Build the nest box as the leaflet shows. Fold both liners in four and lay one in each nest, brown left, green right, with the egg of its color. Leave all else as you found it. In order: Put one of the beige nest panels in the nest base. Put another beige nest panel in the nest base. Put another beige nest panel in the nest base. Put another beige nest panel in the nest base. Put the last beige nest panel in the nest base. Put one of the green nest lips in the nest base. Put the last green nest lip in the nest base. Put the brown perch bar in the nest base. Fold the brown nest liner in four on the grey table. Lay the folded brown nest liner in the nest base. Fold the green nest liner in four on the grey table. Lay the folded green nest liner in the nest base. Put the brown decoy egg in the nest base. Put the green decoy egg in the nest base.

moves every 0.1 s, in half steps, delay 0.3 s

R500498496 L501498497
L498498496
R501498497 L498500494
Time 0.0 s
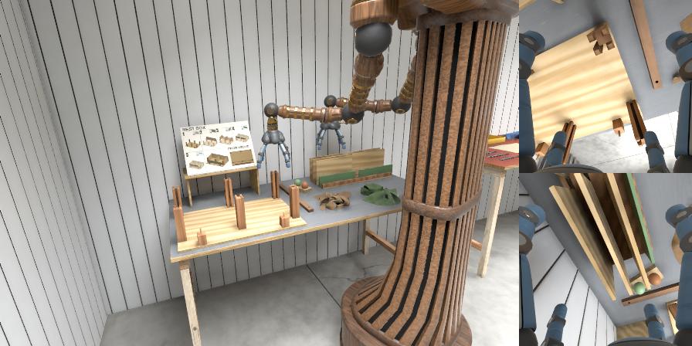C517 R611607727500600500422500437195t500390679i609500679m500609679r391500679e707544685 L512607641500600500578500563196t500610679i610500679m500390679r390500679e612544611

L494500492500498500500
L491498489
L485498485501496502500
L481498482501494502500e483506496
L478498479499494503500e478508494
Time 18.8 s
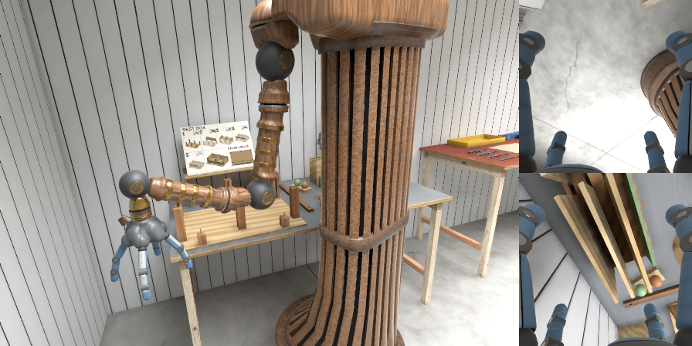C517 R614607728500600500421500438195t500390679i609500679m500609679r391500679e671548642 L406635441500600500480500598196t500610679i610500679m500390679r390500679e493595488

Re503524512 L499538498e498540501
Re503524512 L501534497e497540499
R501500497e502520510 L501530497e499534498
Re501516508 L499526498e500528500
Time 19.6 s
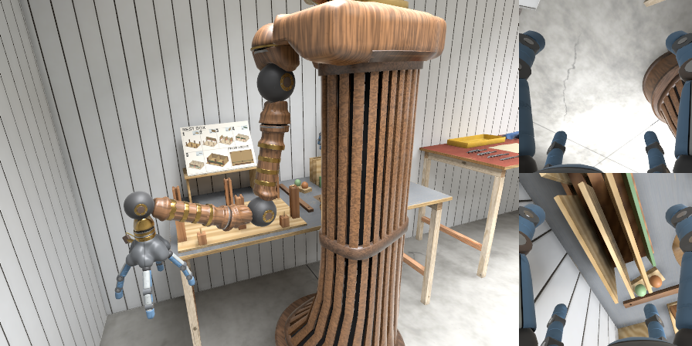C517 R614607728500600500421500438195t500390679i609500679m500609679r391500679e673558645 L406651441500600500480500598196t500610679i610500679m500390679r390500679e493612488

L499504498
hold
hold
R499500498t500501500i499500500m500499500r501500500e502494504
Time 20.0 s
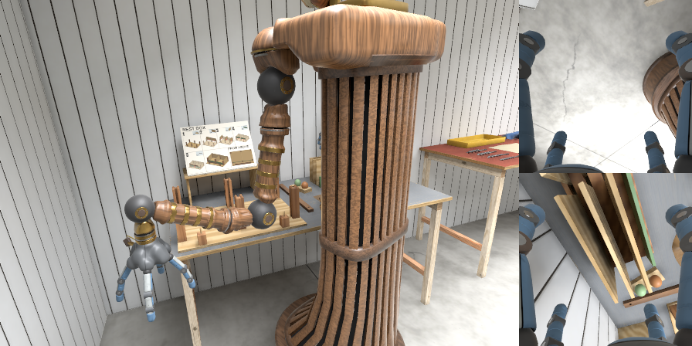C517 R614607728500600500421500438195t500390679i609500679m500609679r391500679e674559646 L406653441500600500480500598196t500610679i610500679m500390679r390500679e493615488

R499500498500502500500t500507500i494500500m500494500r506500500e507486506
R499500498500508500500t500512500i488500500m500488500r512500500e507484506
R497500499500512500500t500511500i489500500m500489500r511500500e507484506
R498500501500514500500t500508500i489500500m500489500r511500500e504486505
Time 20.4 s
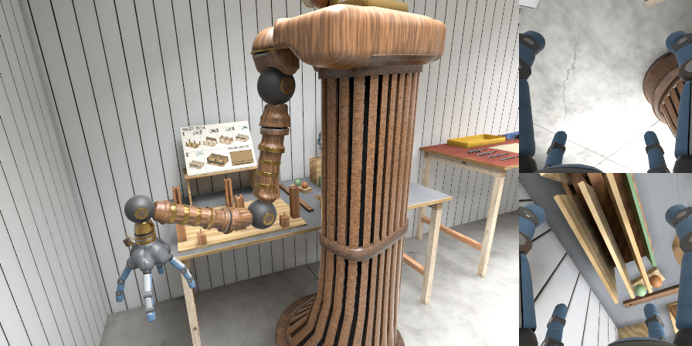C517 R614607728500600500421500438195t500391679i608500679m500608679r392500679e674559646 L406653441500600500480500598196t500610679i610500679m500390679r390500679e493614488

R498500501500516500500t500505500i489500500m500489500r511500500e504488505
R498502501500518500500t500505500i489500500m500489500r511500500e504488505
R498504501500518500500t500506500i489500500m500489500r511500500e502490506
R498502501500518500500t500507500i489500500m500489500r511500500
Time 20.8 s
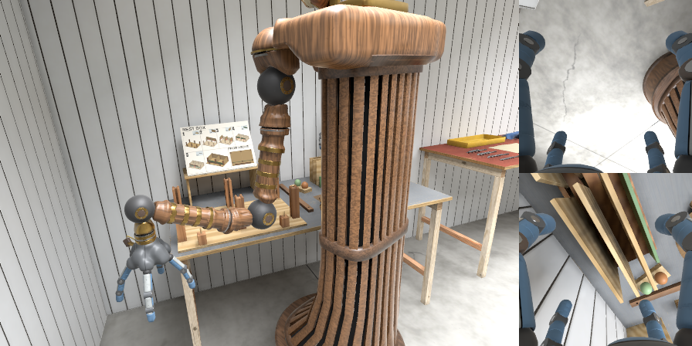C517 R613608729500600500416500446169t500405679i594500679m500594679r406500679e675555647 L406653441500600500480500598196t500610679i610500679m500390679r390500679e493615488

R496500502500518500500t500508500i489500500m500489500r511500500
R496502502500518500500t500508500i489500500m500489500r511500500
R498502501502518499500t500509500i489500500m500489500r511500500
R497502499502518499500t500509500i488500500m500488500r512500500
